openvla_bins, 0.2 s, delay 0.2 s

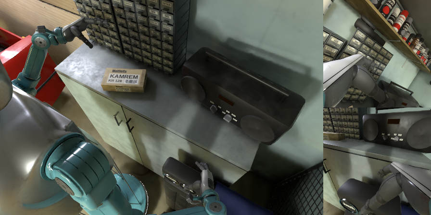R 134 296 877, -46 15 88, 52 -76 40, 96, tips 15 -12 123, 21 106 124, 4 106 125. L -246 -286 786, 90 41 -13, -43 86 -28, 96, tips 15 12 123, 21 -106 124, 4 -106 125. Camera 2019, -4 -54 -84

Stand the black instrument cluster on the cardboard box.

123 134 147 128 128 128 255 128 128 128 128 128 128 128 128 128 128 128 128 128 128 128 255 128 128 128 128 128 128 128 128 128
